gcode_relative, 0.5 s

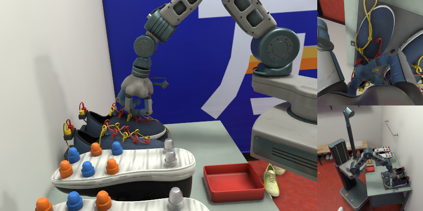R 574 258 98, 25 16 -95, -37 93 6, 84, tips 0 -126 136, 7 0 131, 0 -23 98, -8 0 131. Base. Camera -123 708 433, 72 -60 -34, -66 -75 -7

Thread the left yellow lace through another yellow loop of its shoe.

G91 G1 X1.0 Y2.9 Z-7.4 A4.5 B2.0 C1.3 S83.5
